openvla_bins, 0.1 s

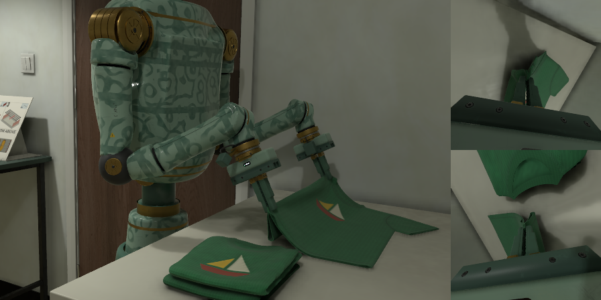R 101 127 1120, 38 92 -8, -79 37 48, 4. L 305 79 1492, 38 92 -7, 79 -37 -48, 5. Base. Camera 1165, 3 -99 -15

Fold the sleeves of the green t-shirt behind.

126 130 129 128 128 128 13 126 129 129 128 128 128 14 128 128 128
